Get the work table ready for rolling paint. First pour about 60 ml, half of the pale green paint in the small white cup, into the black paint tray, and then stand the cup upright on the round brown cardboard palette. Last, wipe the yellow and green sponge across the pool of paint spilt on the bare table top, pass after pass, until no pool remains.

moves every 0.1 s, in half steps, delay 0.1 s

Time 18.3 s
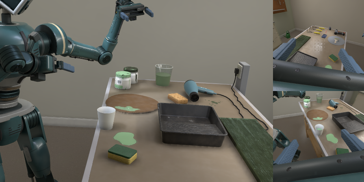C518 R439574517538537584592473470110e360601476 L507533628538518409408518465110e461594688

hold
L497508497
L493522494503502501500
L486546487506504504500
L476570480509506507500
L469586474510508509500
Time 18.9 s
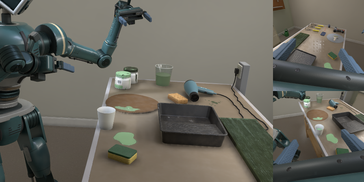C518 R439574517538537584592473470110e360601476 L505541625536522409407517467110e460598686

L467594473512510508500
L467598473512510508500
L467598473512510508500
L465598474513510510500
L465596474515510509500
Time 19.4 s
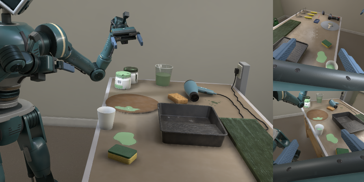C518 R439574517538537584592473470110e360601476 L496567618526534410404513477110e453616681

L464598472514510507500
L464598472512510508500
L465596474512508508500e448544485
L465596474513508510500e446540486
L465596474513510510500e446532490
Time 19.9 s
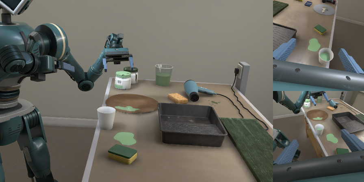C518 R439574517538537584592473470110e360601476 L486595610515547413401508487110e439629677

L465596474514510507500
L465592474511508506500
L466588475512508508500
L472570481509506507500
L482548488506504504500
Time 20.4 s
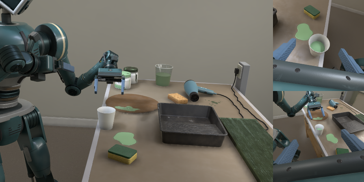C518 R439574517538537584592473470110e360601476 L477620603504557418400501496110e424637675

L491524493
L497508499
hold
hold
L501500497502500499497
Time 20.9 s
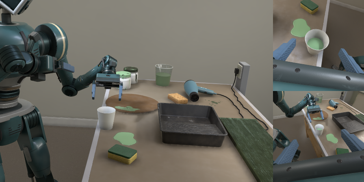C518 R439574517538537584592473470110e360601476 L475625602503558419400500497110e420638675

L502508490
L503520481500500500497
L504538468e491514478
L504554459500500500497e486518471
L504562457
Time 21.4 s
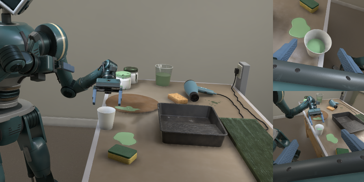C518 R439574517538537584592473470110e360601476 L476632596503559419400500497101e419639673

L501562462500500500497
L500554470
L501542476500500500497
L500528485
L499514492500500500497
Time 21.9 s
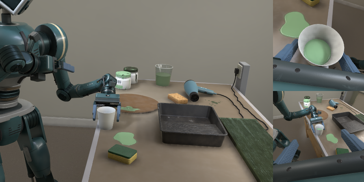C518 R439574517538537584592473470110e360601476 L476646587502559419400500497095e415642668

L498506496
hold
hold
hold
L501500502500500500497
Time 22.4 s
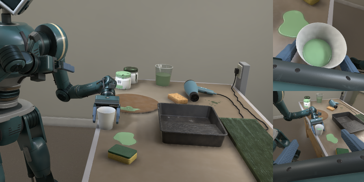C518 R439574517538537584592473470110e360601476 L476648587502559419400500497092e415643667

hold
L500500500500500500497
hold
L500500500500500500497
hold
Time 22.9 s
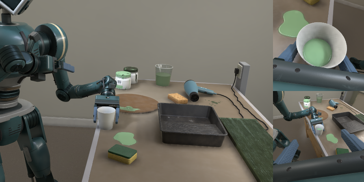C518 R439574517538537584592473470110e360601476 L476648587502559419400500497083e414643667

L500500500500500500497
hold
L500500500500500500497
hold
L500500500500500500497
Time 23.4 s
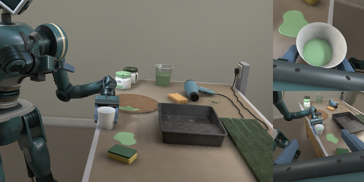C518 R439574517538537584592473470110e360601476 L476648587502559419400500497077e414643667

hold
L500500500500500500497
hold
hold
L500500500500500500497
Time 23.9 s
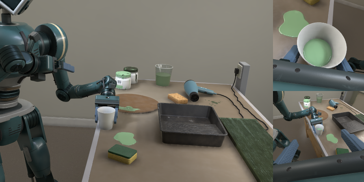C518 R439574517538537584592473470110e360601476 L476648587502559419400500497073e415643667

hold
hold
L502496499
L506490499500498500500
L516480502500494500500
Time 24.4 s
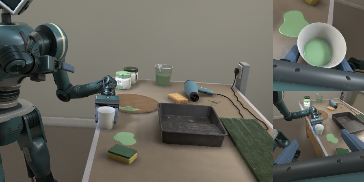C518 R439574517538537584592473470110e360601476 L477647587502559419400500497072e415643667

L527470506500490500500e518500490
L541460509500486500500
L559452510499480503500
L571454513498476505500
L581458516499472507500
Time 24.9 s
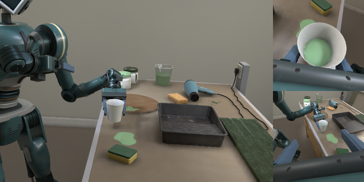C518 R439574517538537584592473470110e360601476 L488637589513559420401498483072e422642665

L583466517498470512500
L583470517494472516500e552490474
L585474516492472517500
L582478515491472519500
L578482515489474520500
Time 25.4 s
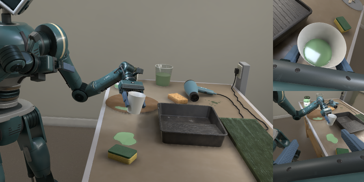C518 R439575517538537584592473470110e360601476 L511628593526558423411484458072e437639659

L578484515487474521500
L578486515487476521500
L575488514485476521500e543480473
L575490514483476522500e539478470
L575492514483478520500e539476475
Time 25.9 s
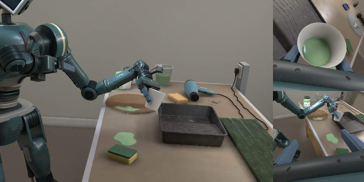C518 R439574517538537584592473470110e360601476 L533625597532554422429460443072e449633653

L573494513482480519500e536474478
L568496512482480519500e534474479
L561496511483482516500
L548498510484486513500
L535498507489490509500
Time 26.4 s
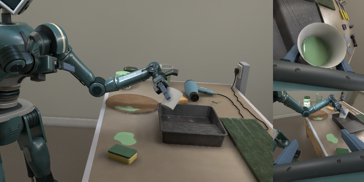C518 R439574517538537584592473470110e360601476 L551623600537546419448438441072e460626647

L521500504494494507500
L512500502497498503500
hold
L501498502
hold
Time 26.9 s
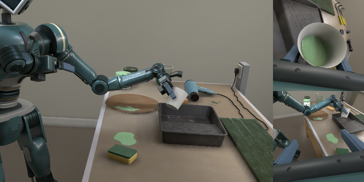C518 R439574517538537584592473470110e360601476 L556623601538544419453433442072e463623646

hold
hold
L499498498496498502500
L499498498493498505500
L498498501487500510500
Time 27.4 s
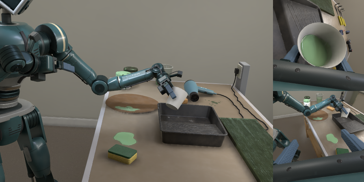C518 R439574517538537584592473470110e360601476 L556623601538543418455432443072e463623646

L498496501482500514500
L500494500482500514500
L500494500486500513500
L500496500489500509500
L501498502490500507500
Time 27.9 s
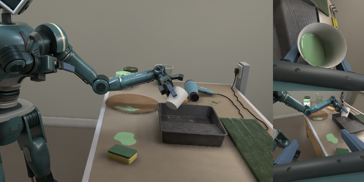C518 R439574517538537584592473470110e360601476 L555622601534535413463419454072e464622645

L501498502492500506500
L500496500492500508500
L500498500492500508500
L500498500492500506500
L501498502492500506500
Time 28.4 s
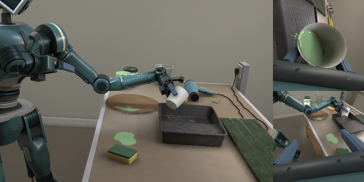C518 R439574517538537584592473470110e360601476 L556622601531530410469414461072e465621644

L501498502493500505500
L501498502493500505500
L500498500492500506500
L501498502492500508500e503498492
L501496502494500507500
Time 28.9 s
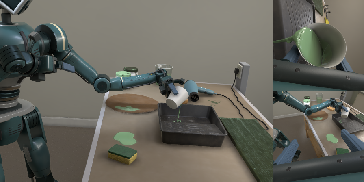C518 R439574517538537584592473470110e360601476 L556622602530524408474409467072e465620644

L500494500493500505500
L500496500492500506500
L501496502492500506500
L501496502493500505500
L501498502495500504500
